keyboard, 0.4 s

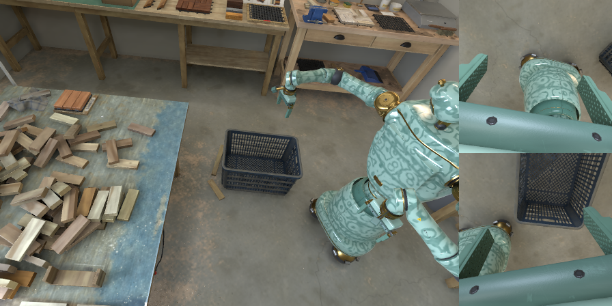R 400 931 1091, 0 100 1, -28 0 96, 110. L 636 876 380, 0 100 0, -31 0 95, 110. Base. Camera 1788, 7 78 62, 100 -10 0

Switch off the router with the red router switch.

B 23 6 -0.5
